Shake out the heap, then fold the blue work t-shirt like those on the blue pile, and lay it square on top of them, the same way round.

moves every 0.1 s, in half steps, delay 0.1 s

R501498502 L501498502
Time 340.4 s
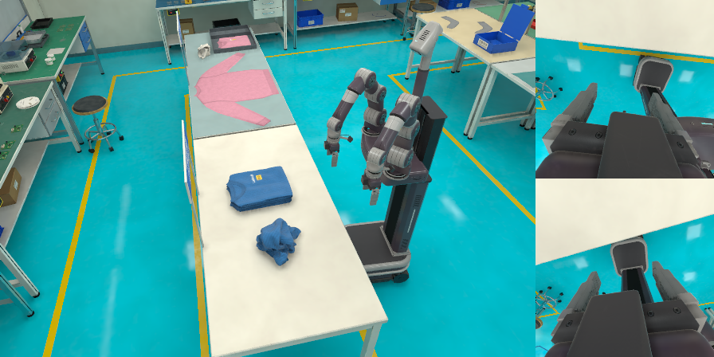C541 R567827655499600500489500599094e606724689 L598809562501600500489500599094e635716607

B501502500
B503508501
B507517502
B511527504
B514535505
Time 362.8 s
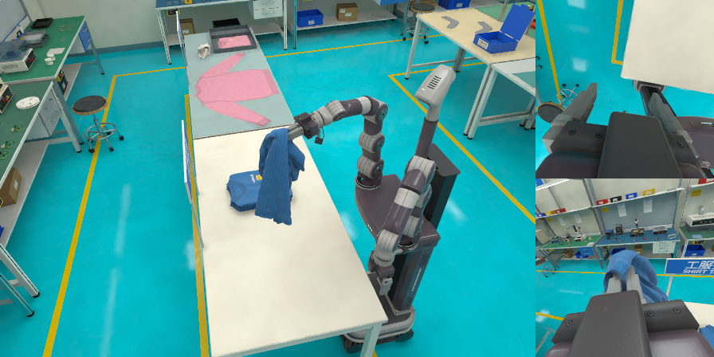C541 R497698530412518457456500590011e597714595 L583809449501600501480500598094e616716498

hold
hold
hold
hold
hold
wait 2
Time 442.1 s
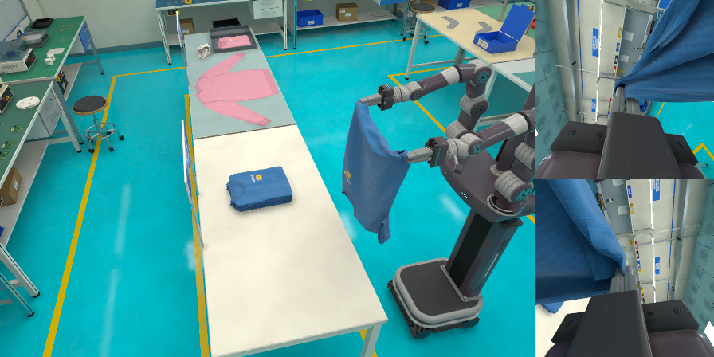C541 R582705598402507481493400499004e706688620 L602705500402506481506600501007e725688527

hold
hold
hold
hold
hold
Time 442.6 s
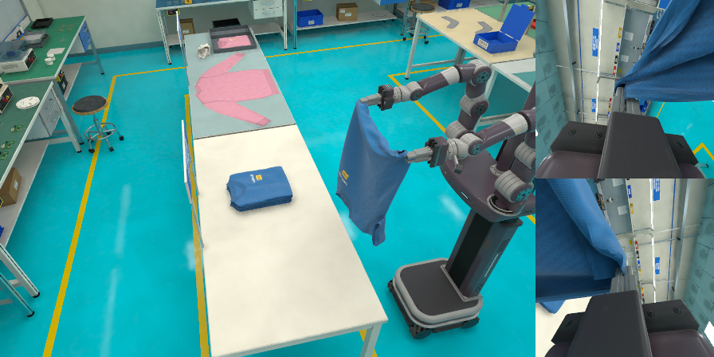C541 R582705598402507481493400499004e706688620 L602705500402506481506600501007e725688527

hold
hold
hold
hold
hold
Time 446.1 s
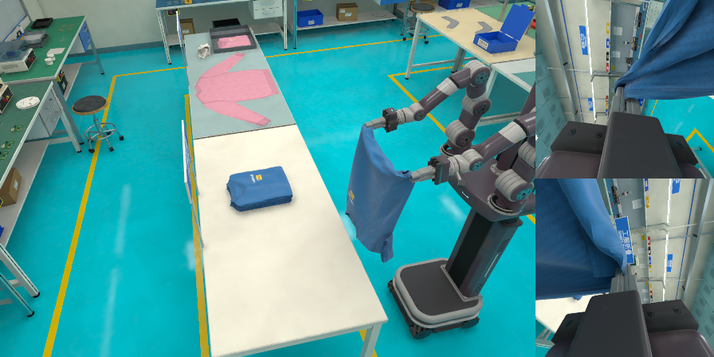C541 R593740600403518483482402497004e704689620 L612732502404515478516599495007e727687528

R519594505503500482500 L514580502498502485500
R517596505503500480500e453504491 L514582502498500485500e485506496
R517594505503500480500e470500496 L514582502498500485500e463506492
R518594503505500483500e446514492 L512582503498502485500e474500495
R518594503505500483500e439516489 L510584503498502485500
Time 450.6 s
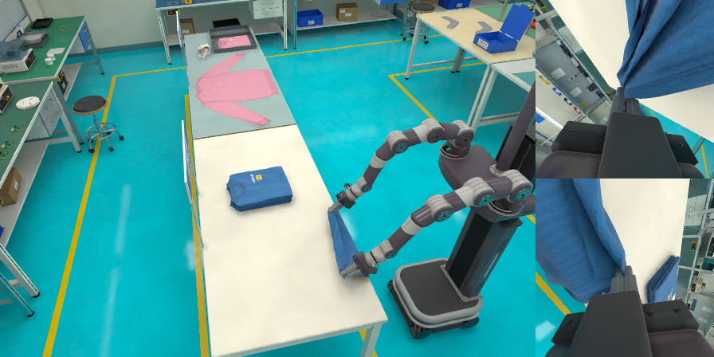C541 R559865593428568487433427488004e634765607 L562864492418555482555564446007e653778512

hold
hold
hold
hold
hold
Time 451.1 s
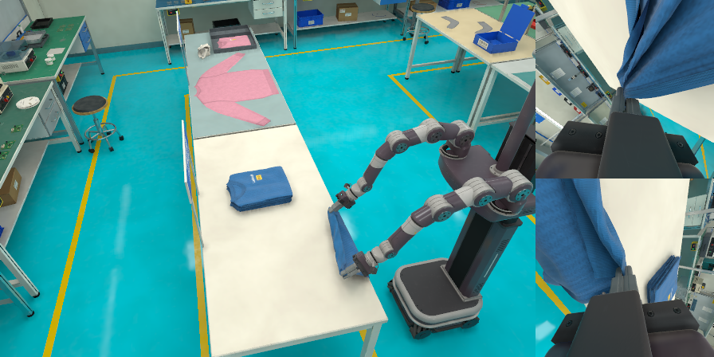C541 R559865593428568487433427488004e634765607 L562864492418555482555564446007e653778512

hold
hold
hold
hold
hold
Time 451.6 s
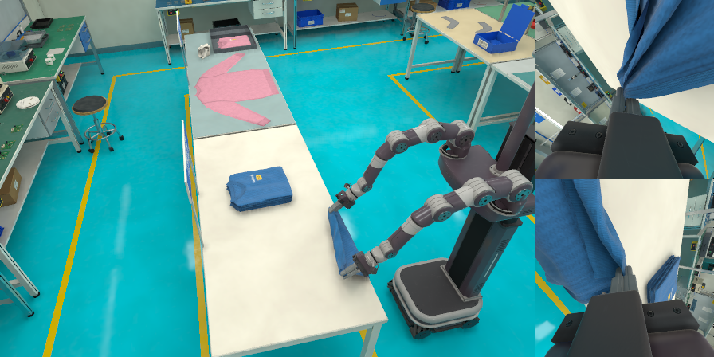C541 R559865593428568487433427488004e634765607 L562864492418555482555564446007e653778512

hold
hold
hold
hold
hold
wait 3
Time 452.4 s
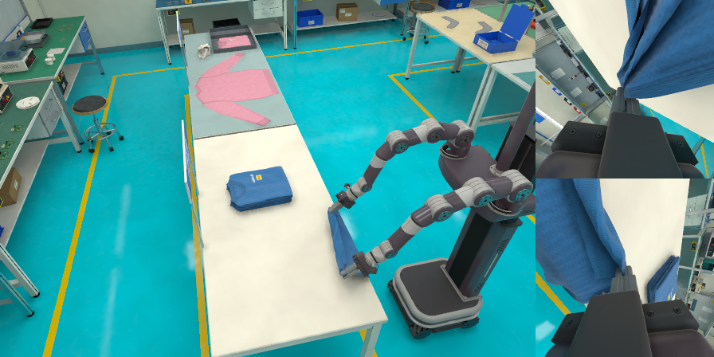C541 R559865593428568487433427488004e634765607 L562864492418555482555564446007e653778512

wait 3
R499490504 L502490494
R495482509 L501482490
R495480511 L499478487
R495480509 L501482490
L500488494
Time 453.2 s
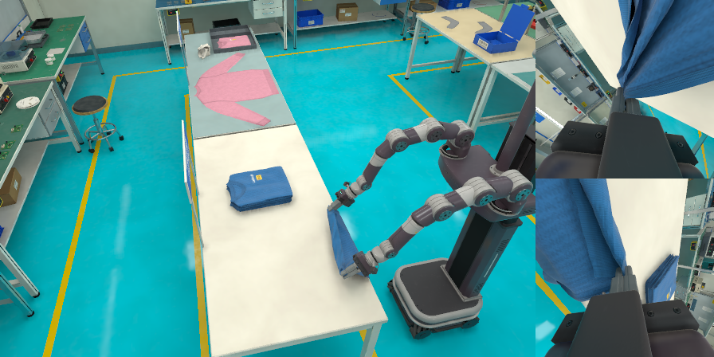C541 R558863595428568487433427488004e634763608 L561861490418555482555564446007e653776511

hold
hold
R502496501
hold
hold
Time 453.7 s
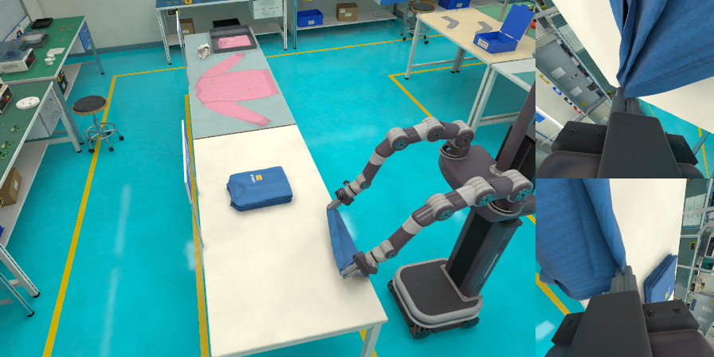C541 R557861595428568487433427488004e634762609 L561860489418555482555564447007e653775511

hold
B503500500
B508500500
B515500500
B521500500
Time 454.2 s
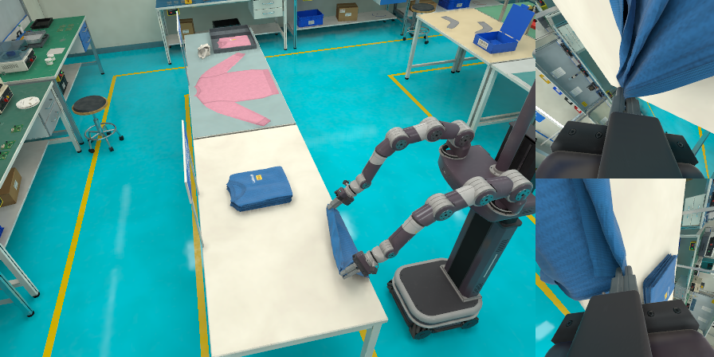C541 R557861595428568487433427488004e633762609 L560860489418554482555564446007e651776510

B527500500
B532501500
B537501500
B542500500
B546500500
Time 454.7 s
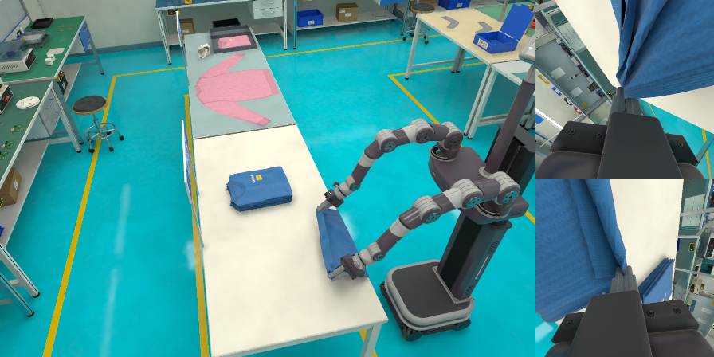C541 R542861592428568487433427488004e618762605 L545860486418555482555564446007e637776507

B550500499
B554501499
B558501500
L502498499 B560501500
B561500500
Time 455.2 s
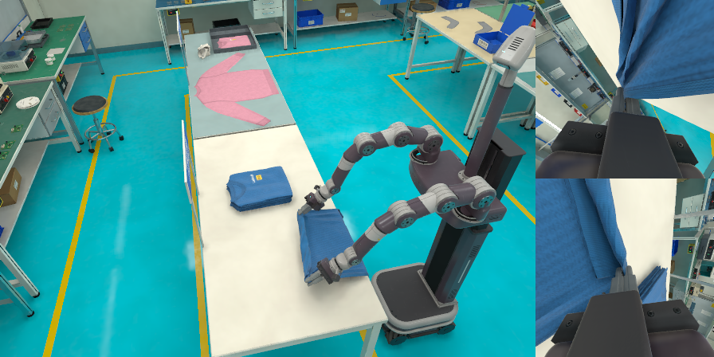C541 R515861587428568487433427488004e592762600 L518860481418555482555564446007e610776502

B562500500
B563500500
B564500500
B563501500
B562501499
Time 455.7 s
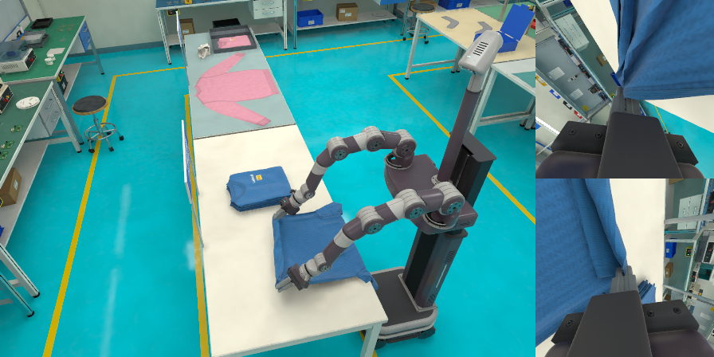C541 R483861580428568487433427488004e559762593 L486860474418555482555564446007e578775495

B560501499
B558500500
B555500500
B551500500
B547501500
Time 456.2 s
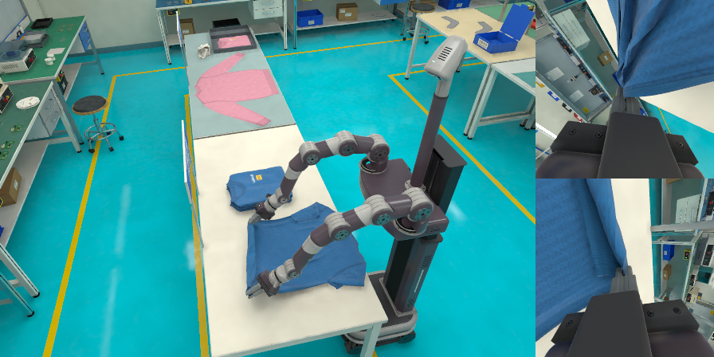C541 R451861574428568487433427488004e528762587 L455860468418555482555564446007e547775489

B543501500
B538500500
B533500500
B528500500
B522500499
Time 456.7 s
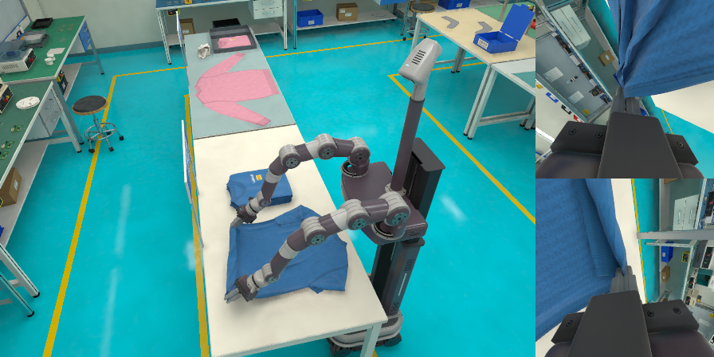C541 R430861569428568487433427488004e507762583 L433860463418555482555564446007e525775484

B516500500
B510500500
hold
L504496501
hold
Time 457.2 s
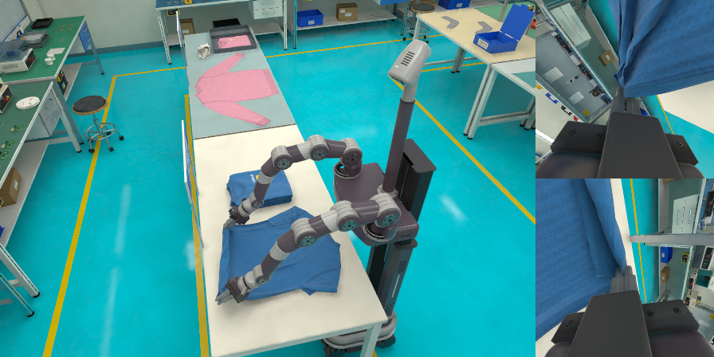C541 R422861568428568487433427488004e499762581 L426860462418555482555564446007e518775483

hold
hold
hold
hold
hold
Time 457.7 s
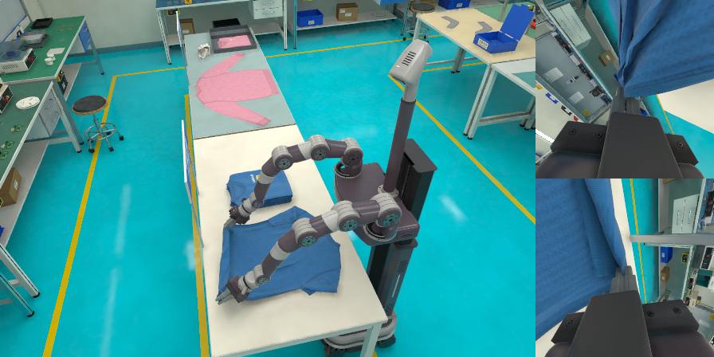C541 R423861568428568487433427488004e499762581 L426860462418555482555564446007e518775483

hold
hold
hold
R502502501 L502502501
R502516501e500522500 L502514501e500522500
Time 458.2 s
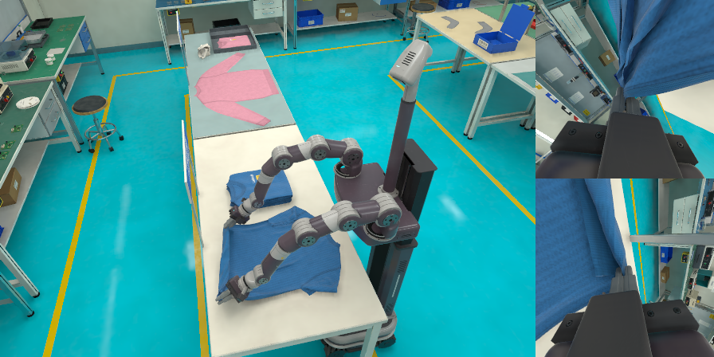C541 R423861568428568487433427488004e499762581 L426860462418555482555564446007e518775483

R502532501e500538500 L502532501e500538500
R502546501e500550500 L502544501e500550500
R502548501e498552499 L502546501e502554501
R502542501e498548499 L504542501e502550501
R504530501e500536500 L504530501e500538500
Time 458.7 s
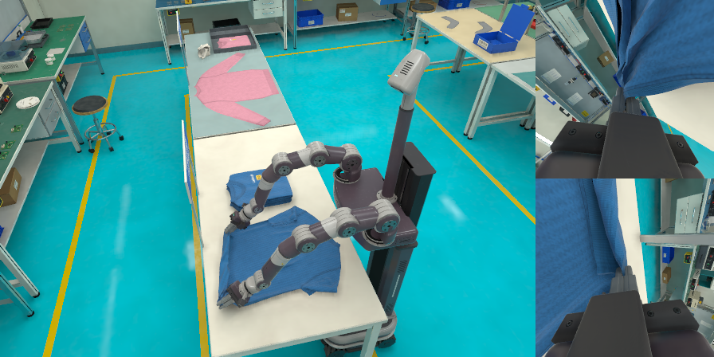C541 R423872568428568487433427488004e499771581 L426870462418555482555564446007e518785483

R504514501e500520500 L504516501e498522499
hold
hold
hold
hold
hold
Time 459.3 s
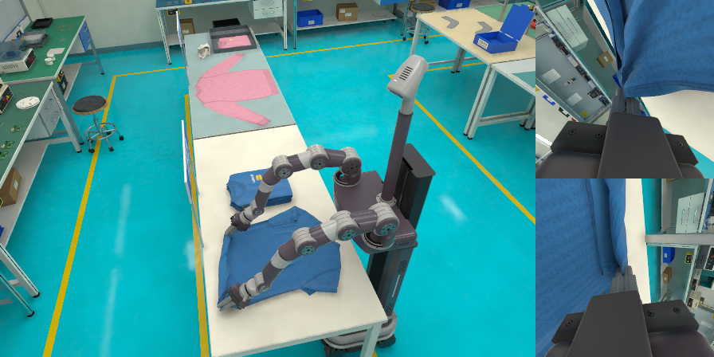C541 R423875568428568487433427488004e499776581 L426874462418555482555564446007e518789483

R494504498501500498500 L497500497502498499500
R486508498502500494500 L491502495504496499500
R478514498501502490500 L483506495506494500500
R474518497501502490500 L479508494509494498500
R476516498503502490500 L481508495509494498500
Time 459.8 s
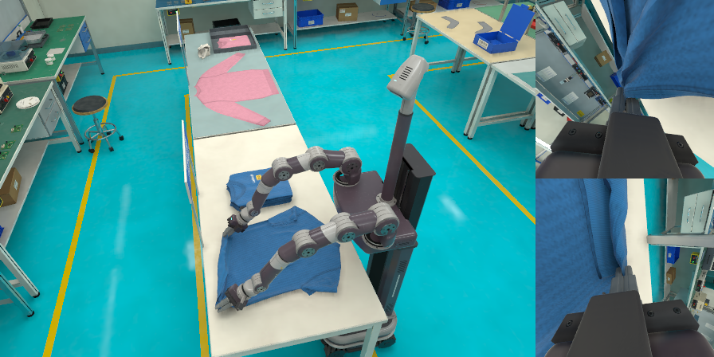C541 R419877568431572488429430488004e499779581 L423875461419556482557566451007e518792483

R482510499502502492500 L487504494506494500500
R492504500 L494500498
R500500500
hold
hold
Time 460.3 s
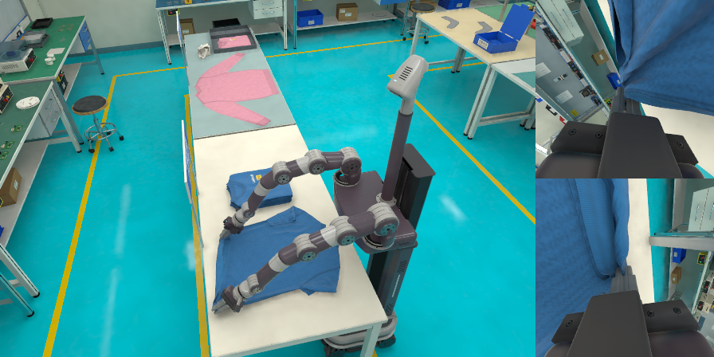C541 R415880568434574489426433488004e498784581 L420876460420557481559567455007e519799484

hold
hold
L504498499
L506498500
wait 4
R502498501500500500524 L502496501500500500521
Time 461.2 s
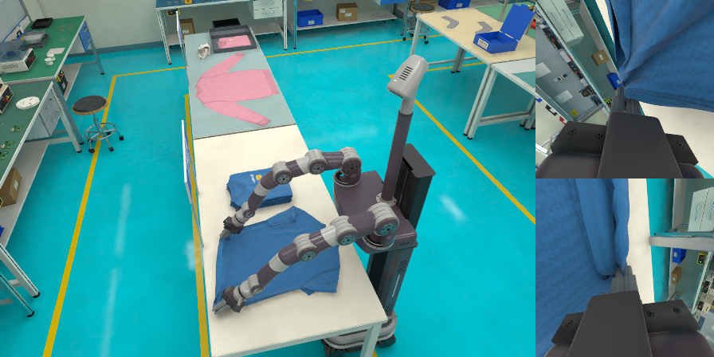C541 R415880568434574489426433488004e498784581 L420877460420557481559567455007e519799483

hold
L504498501
hold
hold
hold
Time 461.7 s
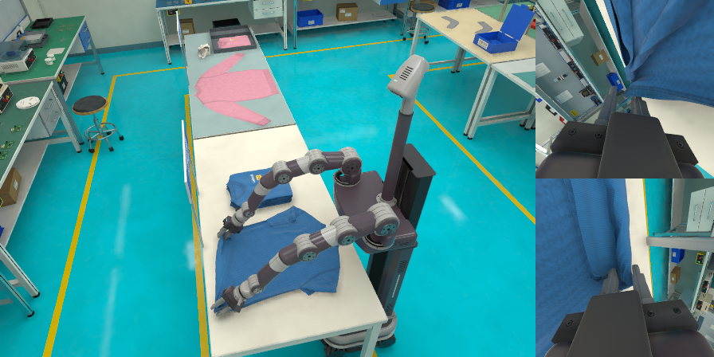C541 R415878567433574489427433489027e498783581 L420877460420557481559567455028e519799483

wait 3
Re508516502 Le498504499
hold
Re516524502
Re520528503
R510504503 L504494499
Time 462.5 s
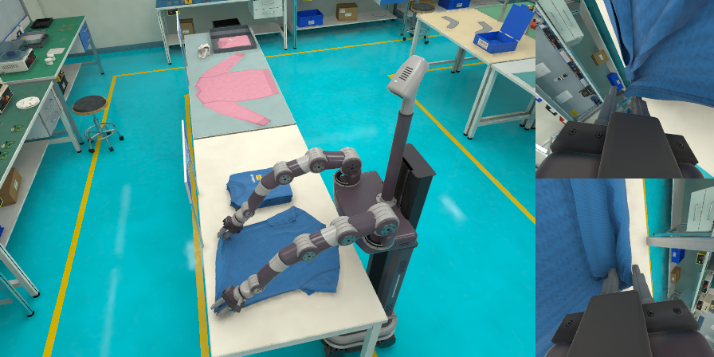C541 R415878567434574489427433489027e500785581 L420877460420557481559567455028e519799483

R521490506502500494500 L515482490501498496500
R533472509501500490500 L528468481503496490500
R542452514502500484500 L544452477504494485500
R549440520505500481500 L556444478506492479500
R548436523506498479500e514424510 L559442483509492474500e500438492
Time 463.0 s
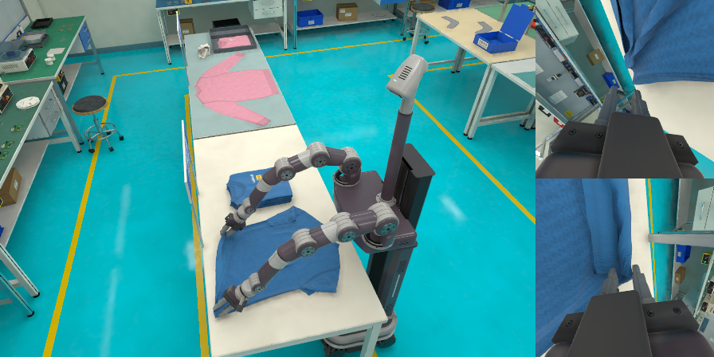C541 R420874569439578490423438488028e502777582 L425871457424562480564564458028e518786481

R543442524504498476500 L556448491512492472500
R534456520504498478500 L547460496511492476500
R524466517502498484500 L532470498509494482500
R521474516504498486500 L528478497507494483500
R521474514504498486500 L530474496504494485500
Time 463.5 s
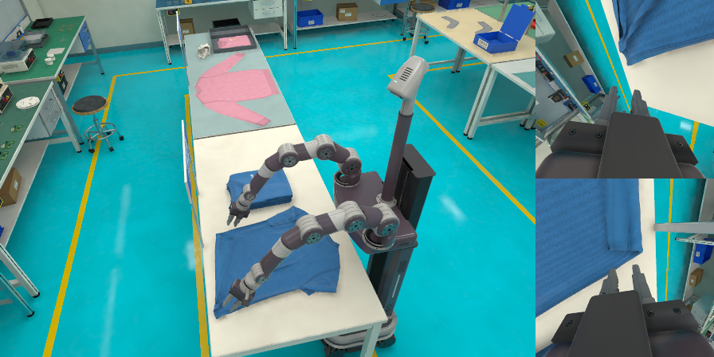C541 R430861574453588493413452485028e506760585 L437860455439578482578554468028e521767480

R528464518504498485500 L542466497508494479500
R536452527506498479500 L554456500511492474500
R542444530506498477500 L560448502514490471500
R543444531504498476505 L562448500514490473505
R545442531503498480500 L565444499513490477500
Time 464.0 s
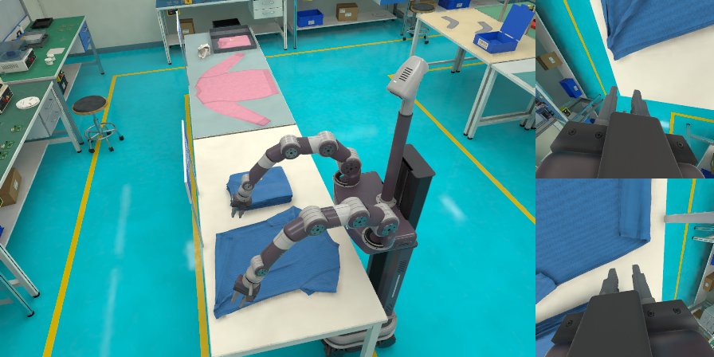C541 R438851580468595497407468481028e509750587 L449850454457589486589539478028e525754479

R545442531502500486504 L568444500509488482507
R548442530501500488500 L570442501508486486500
R550440530501500490504 L572442503506488487504
R549440532501500490500 L572442503506488487500
R550442530501500490504 L572442501508488486505
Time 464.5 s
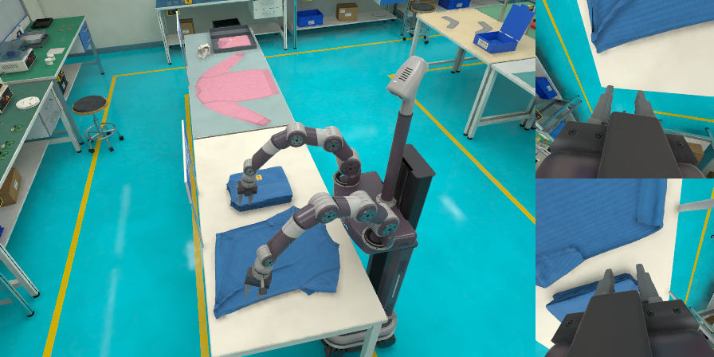C541 R450836588480598498404480480041e516736591 L466836454472595489596527490041e534737479

R550442530501500490500 L572442501508488486500
R552440531501500490505 L572442501508486486504
R551440533501500490500 L574442502506486487500
R551440533501500490504 L576440502506488487504
R551440533501500490500 L576440504508488486500
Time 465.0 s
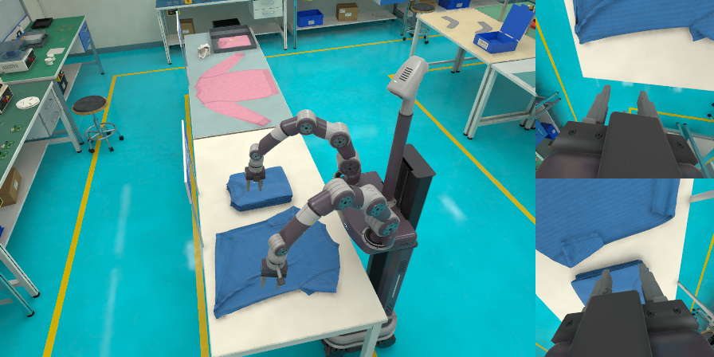C541 R463820596488599499403488480050e527724595 L484821454484598493599516504050e546723481

R551440533501500490504 L576440504508488486504
R554440531501502488500 L576440504508488488500
R554440531501502488500 L578440505508488488500
R544448529500500492500 L567448504506488487500
R535460522502500494500 L553460504505492489500
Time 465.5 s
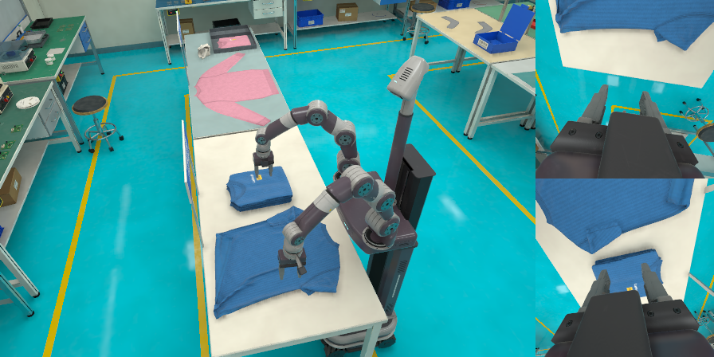C541 R476805605497600499402497481058e538715598 L504805455495600498599505515058e560712484

R521476514502500494500 L531476502504496493500
R509492505501500496503e495488503 L512490501503498497503e501482498
L502498501
L502500501500500500500
hold
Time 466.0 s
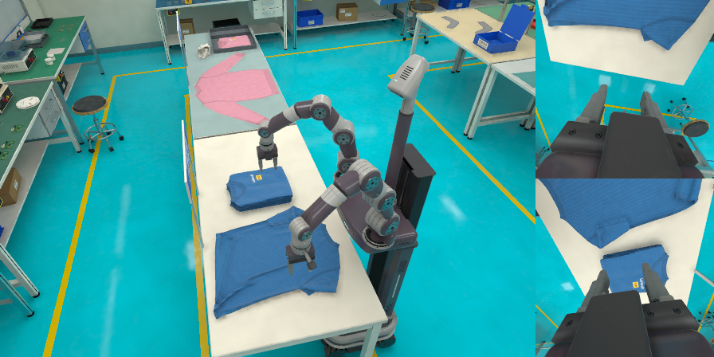C541 R481800608500600500402500481061e541710599 L511800456500600500598500520061e564708484

hold
hold
hold
hold
R502498501
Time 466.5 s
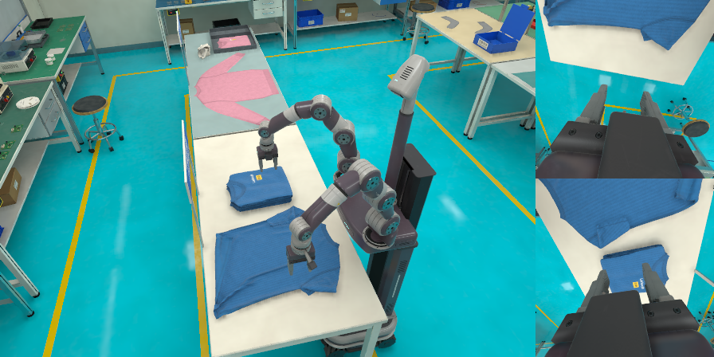C541 R481800608500600500402500481061e541710599 L511800456500600500598500519061e564708485

B499499500
B492495500
B480488500
B468480501
B458473501
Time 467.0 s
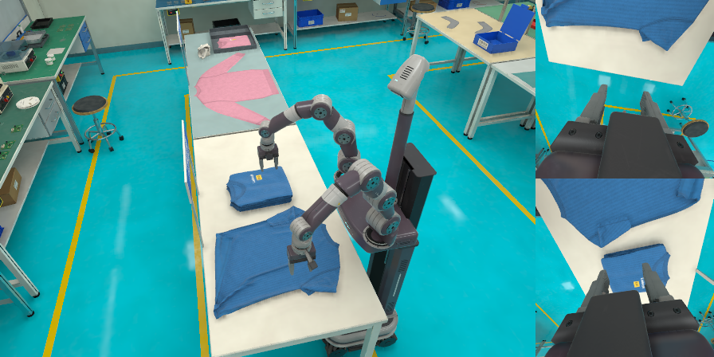C541 R483800610501600501402501481061e544710602 L513800457501600501598499519061e568708488

B452469501
B448467501
B449467501
B453469501
B460474501
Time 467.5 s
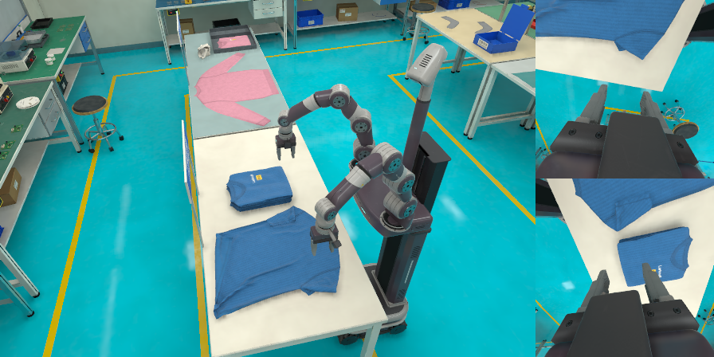C541 R506800631500600500402500480061e565710622 L537799479500600500598500520061e589708508

B468480501
B480487501
hold
hold
hold
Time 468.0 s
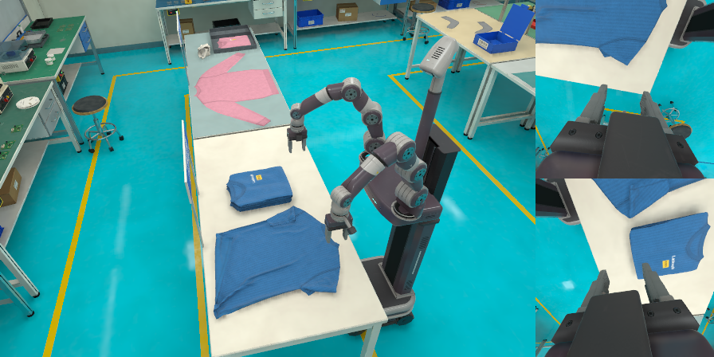C541 R518799643500600500402500480061e577710634 L550799492499600500598501520061e601708520

hold
hold
hold
hold
hold
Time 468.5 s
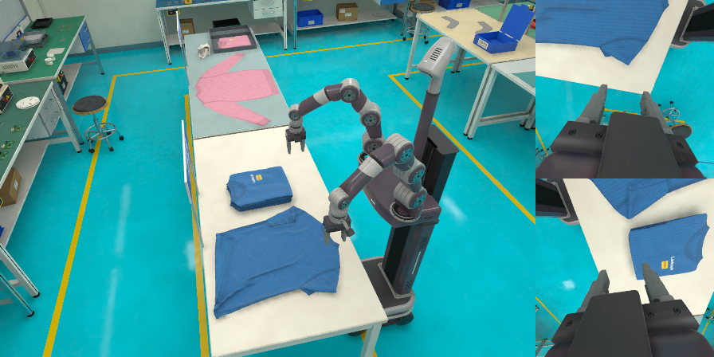C541 R517800642500600500402500480061e577710633 L548799490500600500598500520061e601708520

hold
hold
R504500499500500500497 L503500503
R511514489500496500497 L508514515
R515532475500494500500 L510532530500502500496
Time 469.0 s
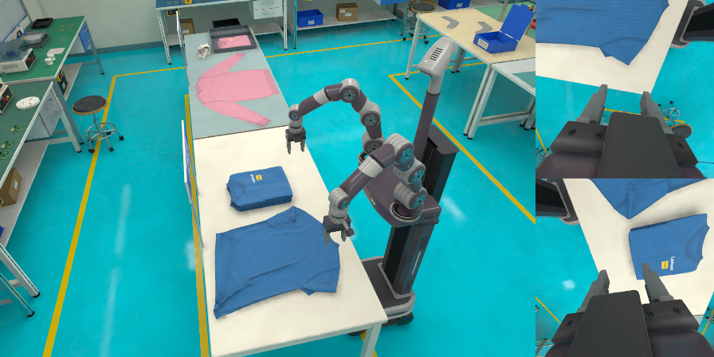C541 R517800642500600500402500480059e577710633 L548800490500600500598500520061e601708520

R521550460500490500500 L513552545
R526564451500486500497 L516564556500504500500
R529570448499486502500 L519570561
R529570446499486502500 L518570563499504502496
R529570446500486500500 L520570564
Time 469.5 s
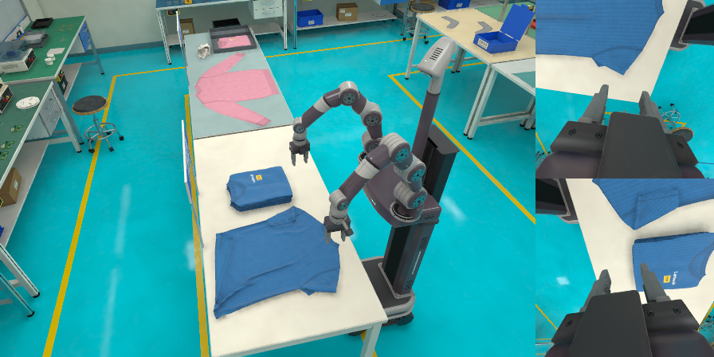C541 R522814632500600500404501470055e575713630 L551814502500600500598500518057e598709522

R529570446498486499496 L520570562502504501500
R529570446498486501500 L519572561
R529570446499486502500 L518572563502504501496
R529570446500484500500 L518570563
R529570448498484499496 L518570563500504500500
